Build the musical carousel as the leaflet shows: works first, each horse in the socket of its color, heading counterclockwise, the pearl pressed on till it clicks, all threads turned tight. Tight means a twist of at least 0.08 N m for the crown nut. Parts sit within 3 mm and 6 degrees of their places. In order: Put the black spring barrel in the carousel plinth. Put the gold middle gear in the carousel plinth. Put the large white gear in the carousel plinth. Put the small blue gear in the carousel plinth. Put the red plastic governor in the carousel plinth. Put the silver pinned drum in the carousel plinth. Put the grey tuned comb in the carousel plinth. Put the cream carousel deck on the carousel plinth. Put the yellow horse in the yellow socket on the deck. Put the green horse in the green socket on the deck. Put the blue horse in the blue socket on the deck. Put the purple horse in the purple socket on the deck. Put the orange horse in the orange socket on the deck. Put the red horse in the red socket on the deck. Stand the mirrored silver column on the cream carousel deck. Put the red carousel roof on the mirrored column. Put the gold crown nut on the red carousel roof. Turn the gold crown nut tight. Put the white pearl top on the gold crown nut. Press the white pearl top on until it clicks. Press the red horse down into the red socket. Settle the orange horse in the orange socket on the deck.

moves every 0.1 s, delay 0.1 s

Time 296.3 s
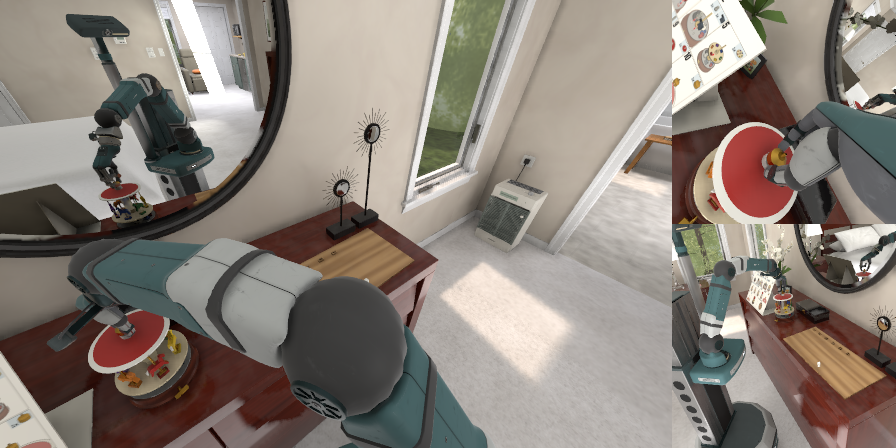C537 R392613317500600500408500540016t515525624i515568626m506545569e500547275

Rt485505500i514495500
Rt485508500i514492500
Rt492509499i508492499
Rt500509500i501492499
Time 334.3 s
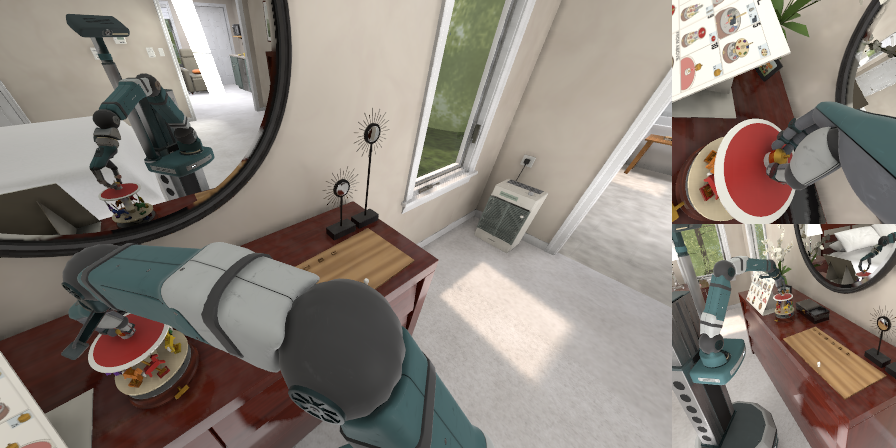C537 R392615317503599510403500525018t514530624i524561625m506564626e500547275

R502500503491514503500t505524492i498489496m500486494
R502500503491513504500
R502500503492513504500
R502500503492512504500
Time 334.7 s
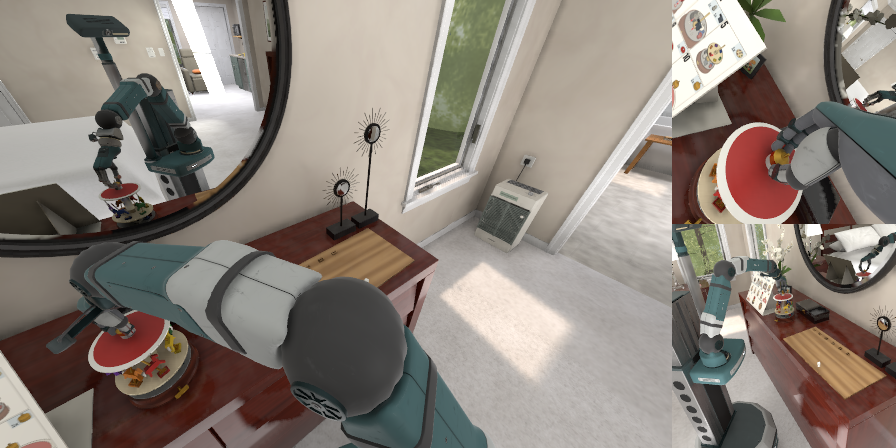C537 R392615317498600497410500544017t511530624i524560625m507564625e501546275

R503500503493511504500t509523492
R503500503495509503500
hold
R502500502499502500500
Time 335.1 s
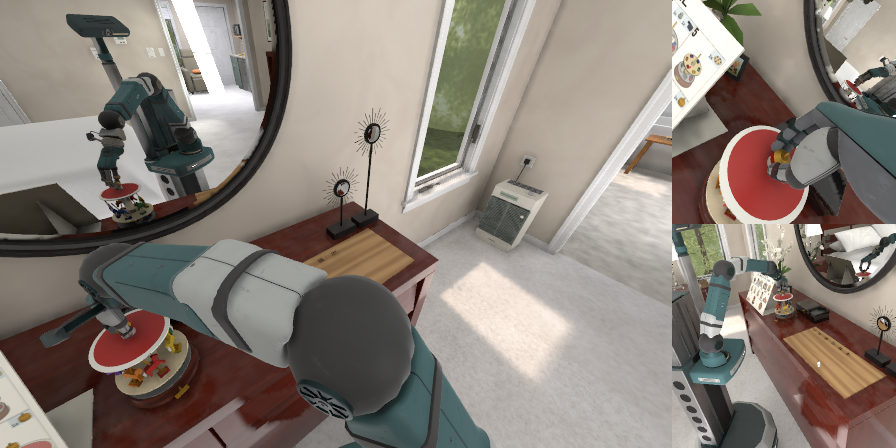C537 R392615317491599488418500557016t513531624i524559625m507565625e502546275

hold
hold
R501500500500500500500
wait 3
R500500500500500500500t507523491m498484493
hold
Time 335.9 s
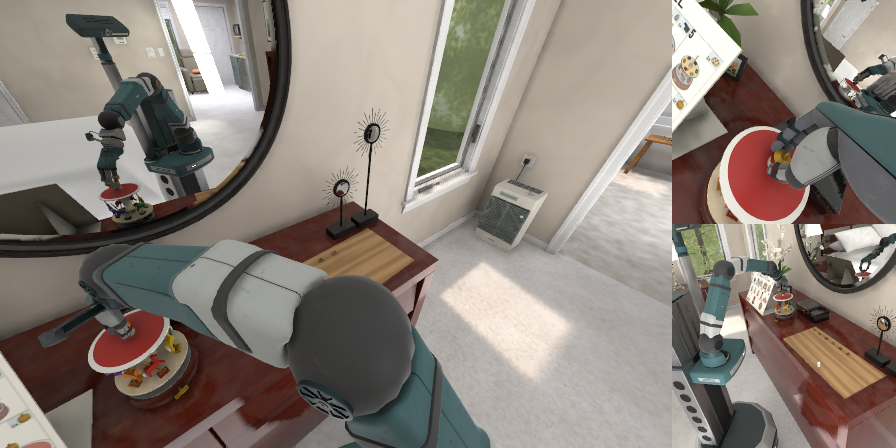C537 R391615317491599487418500558016t513531624i524559625m507565625e502546275

hold
hold
R502500502503495497500t503516495i499495498m500489496
R503499503507489495500t496502499i501500500m500497499
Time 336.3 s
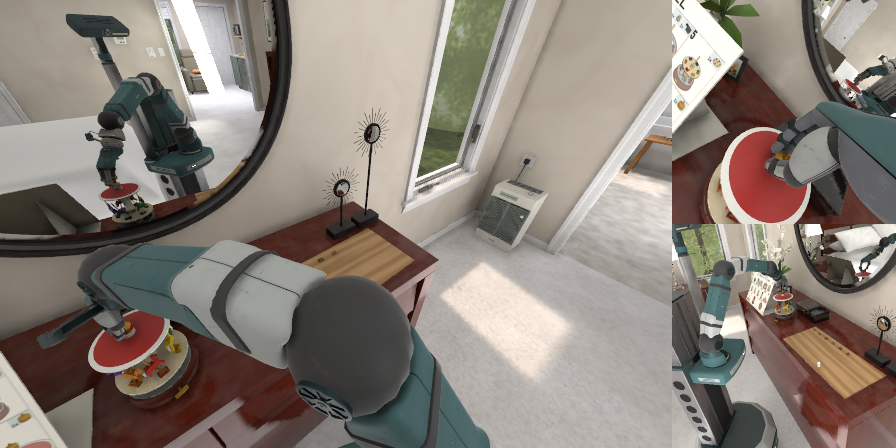C537 R391615316491599488417499556010t521535622i523556624m506564625e502546275

R503499502509487495500t492494501i501503501m500502501
R502500500509486495500t492492501i500505501m500504501
R501501499509485495500t492494500m500504500
R500501499510485496500
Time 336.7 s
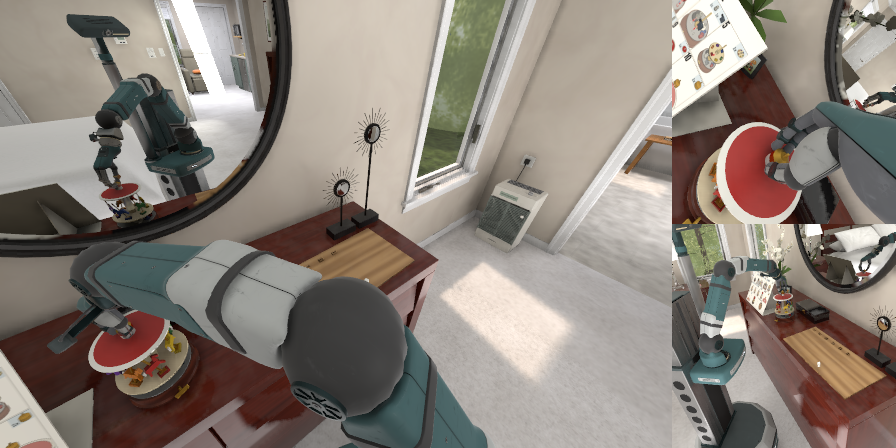C537 R392615317500600501408500538021t516529624i524562625m506567626e501547275

R500500499510485497500t499499500i499500499m500500499
R500499498510486498500m500499500
R500500499506492499500i500498499
hold
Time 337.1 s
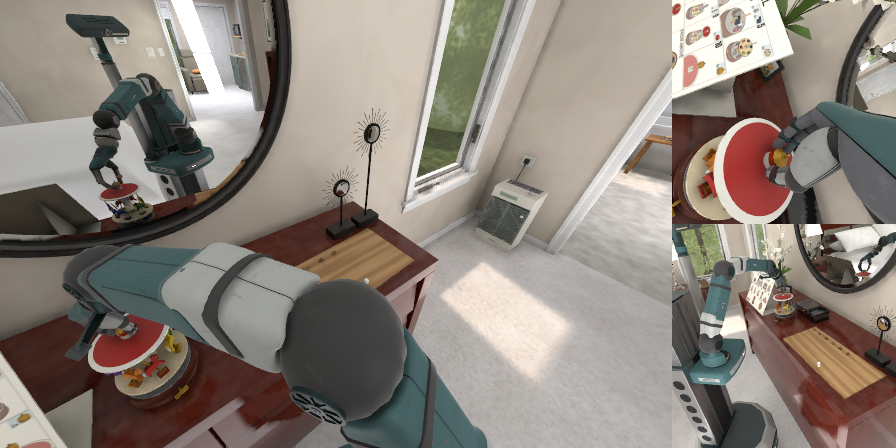C537 R392615317503599515402500518024t514527623i523564625m506568625e500547274

hold
R500500500500500500500
Rt501503501i500502500m501495500
Ri500502501
Rm501495500
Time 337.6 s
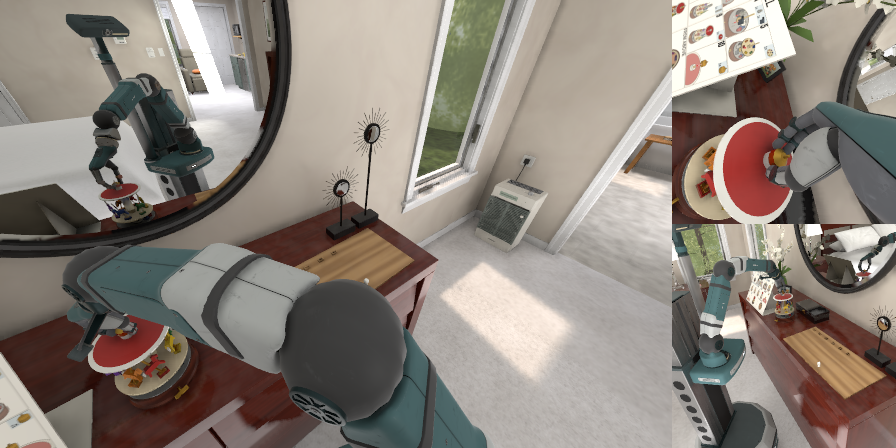C537 R392615317503599516402500518022t514527624i524564625m506565625e500547274

Rt501504499i500499500m500498499
Rt502514496i499494498m499494497
Rt503523492i498489497m499489495
Rt503525491i498489497m499488495
R500499499t502518494i499493498m500490496
Rt502517495
R500499500t502518494i499493498
Rt502521493i499492498m499489496
Rt503525491i499490497m499487495
Rt502518495i499493498m500490497
Rt502517495i499494498m500491496
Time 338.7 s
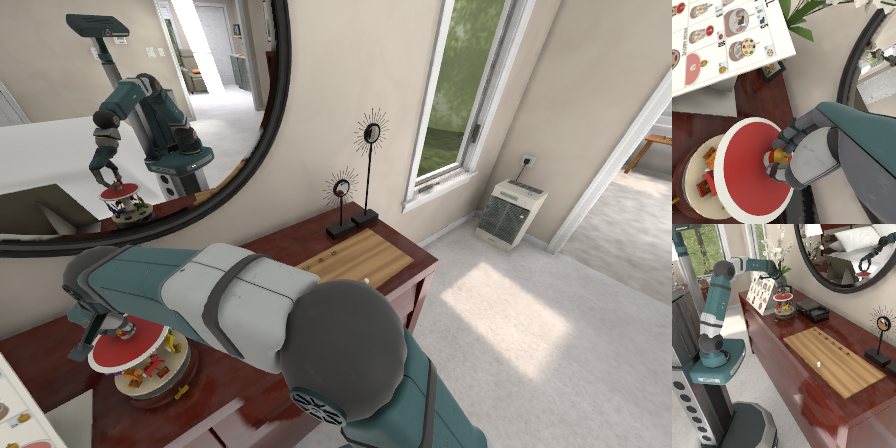C537 R392615317503599516402500518018t515530624i524562625m506564625e500547274

R500499500496505501500
R500499501493510501500
R501499502491513502500t502520494i499493498m500489496
R501499502491514503500t503522492i498492497m500488495
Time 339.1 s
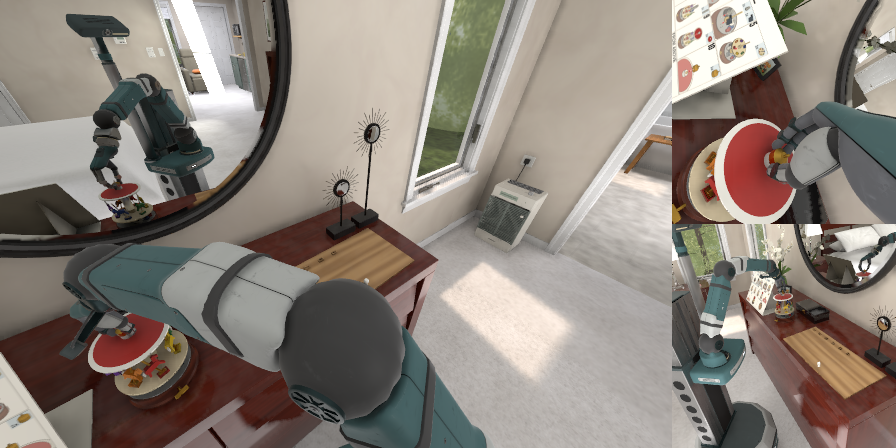C537 R392615317503600508404500527018t513530624i524562625m506564625e500547275

R501499502491514504500t505524491i498491497m499487495
R501500502492513504500t506524491m499486494
R502500502492512504500
R502500503492512504500t509524491
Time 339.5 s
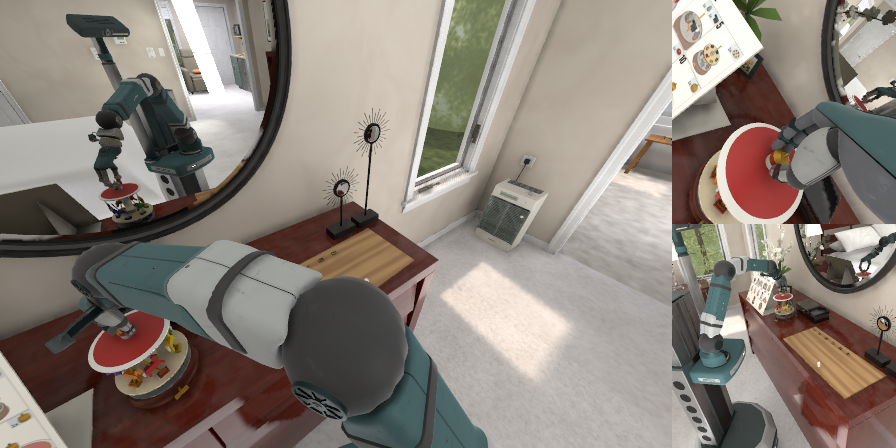C537 R392615317497600495411499546017t510531624i524561625m507565625e501546275

R502500503493511503500
R502500502495508503500
hold
R501500501499502500500t512523492
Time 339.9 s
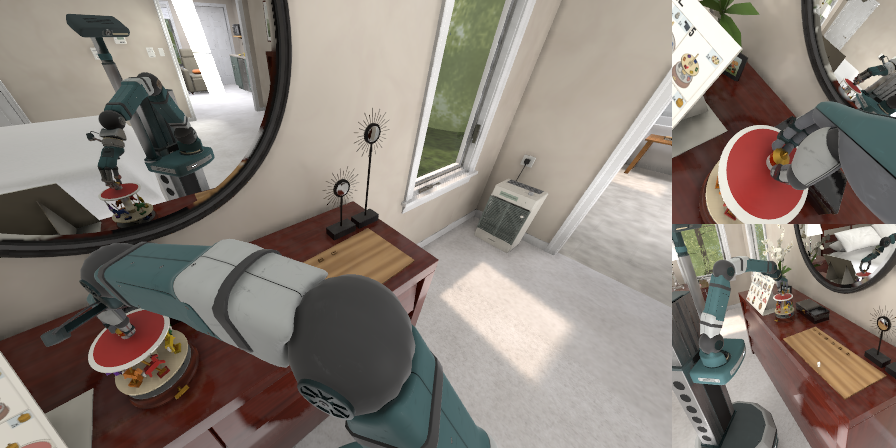C537 R392615317491599488418500557017t509531623i524561625m507565626e502546275

hold
hold
Rt513523491m498484493
hold
R501500501
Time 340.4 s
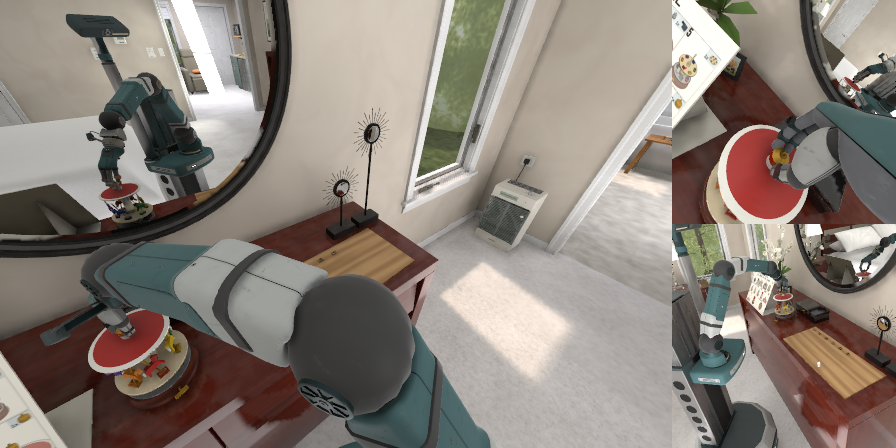C537 R392615317491599487419500558017t509531623i524561625m507565625e502546275

hold
hold
R501499502
R501499502502498499500t503513496i499495498m501492497
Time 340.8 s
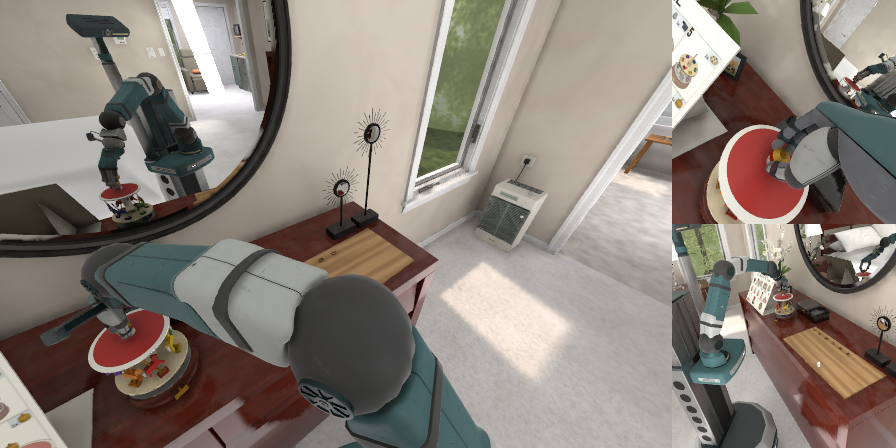C537 R392615317491599487419500558017t516532623i524562625m505565625e502546275

R500499501505492497500t500501500i500499500m500499500
R500499500508488495500t500498500i500502500m500502500
R500499500509486495500t500497500i500503500m499503500
R500500499509486496500
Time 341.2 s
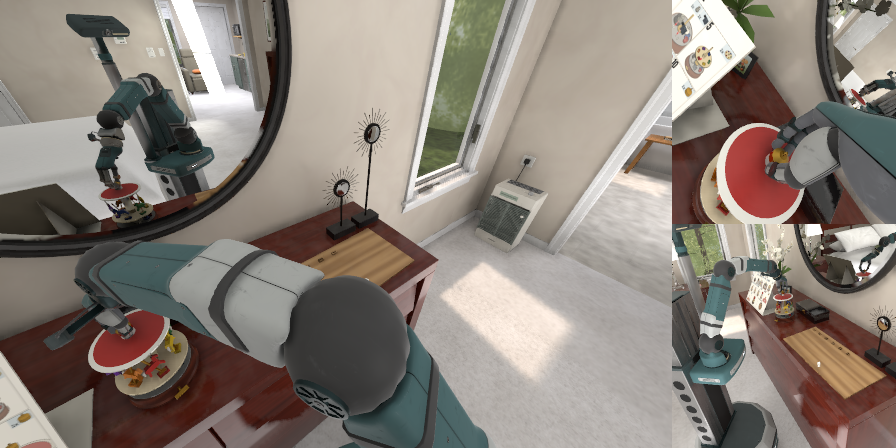C537 R392615317497600495411500546021t516529624i524563625m505566626e501546275

R500500498510485496500
R499500498510485496500m500499500
R499500498510486497500
R500500498508489498500
